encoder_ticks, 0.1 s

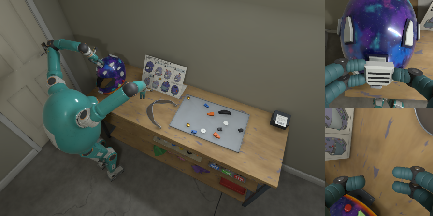R joints 127 54 -137 97 -28 20 -24, 555 -127 934, 26 43 -87, -68 -55 -48, 36, tips 0 -27 130, 12 26 131, -12 26 131. L joints 120 82 -75 125 -82 93 -4, 422 228 1147, 39 11 -91, 27 -96 0, 32, tips 0 25 129, 12 -24 130, -12 -24 130. Torso joints 468. Base. Camera -132 -1114 2211, 42 46 -79, 70 -72 -5
3490,2658,494,3148,1725,2273,1772,36,0,-27,130,12,26,131,-12,26,131,3413,2976,1192,3474,1110,3105,1999,32,0,25,129,12,-24,130,-12,-24,130,468,0,0,2048

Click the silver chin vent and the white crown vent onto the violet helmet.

3490,2657,494,3148,1725,2273,1772,36,0,-28,130,12,26,131,-12,26,131,3400,2983,1191,3482,1102,3090,1997,17,0,12,122,12,-13,125,-12,-13,125,468,0,0,2048
